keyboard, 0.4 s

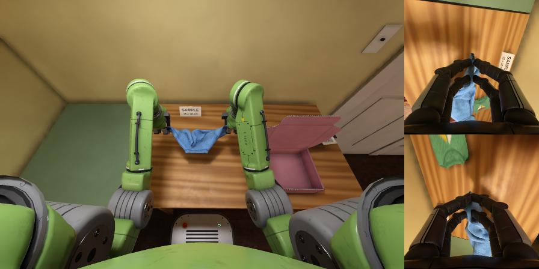R 126 543 387, 1 96 27, 0 27 -96, 0, tips 18 -5 147, 18 4 147, -18 4 147, -18 -12 147. L -166 542 386, 0 97 26, 0 -26 97, 0, tips 19 10 147, 18 -6 148, -18 -7 147, -18 8 147. Base. Head 0 57. Camera 755, 0 84 54, 100 0 0

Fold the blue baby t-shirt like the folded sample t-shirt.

R> d4 r43 w28 i6 L> a4 r43 w29 i6
